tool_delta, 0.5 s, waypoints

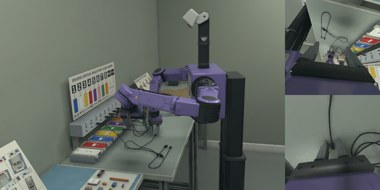R 45 676 1680, 0 100 0, -98 0 22, 28. L -48 451 1252, 17 82 55, -96 1 29, 84. Base. Camera 691, -1 24 97, 100 5 0

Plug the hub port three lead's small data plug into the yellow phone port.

R500500502500500500472 L500500500 B500500500
